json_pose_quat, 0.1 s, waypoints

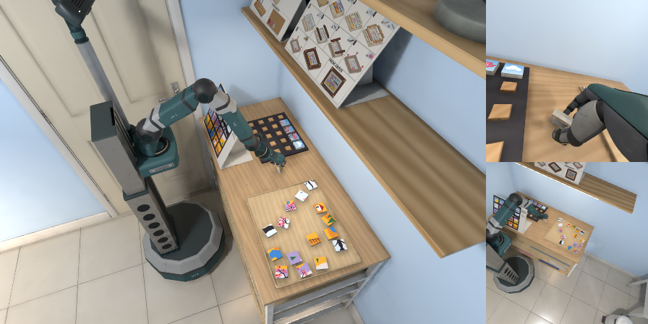R 624 -179 50, 18 21 -96, 76 -65 0, 19, tips 15 22 125, 15 69 126, 6 43 74. Base. Camera 162 -1058 1227, 19 62 -76, 93 -36 -6
{"arm": {"position": [0.624, -0.179, 0.050], "rotation": [0.058, -0.899, -0.414, -0.129], "gripper": 0.019, "thumb": [0.015, 0.022, 0.125], "index": [0.015, 0.069, 0.126], "middle": [0.006, 0.043, 0.074]}, "base": [0.000, 0.000, 0.000]}

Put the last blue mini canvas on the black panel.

{"arm": {"position": [0.626, -0.181, 0.049], "rotation": [0.056, -0.901, -0.412, -0.124], "gripper": 0.012, "thumb": [0.015, 0.028, 0.124], "index": [0.016, 0.063, 0.125], "middle": [0.006, 0.043, 0.071]}, "base": [0.001, 0.000, 0.000]}
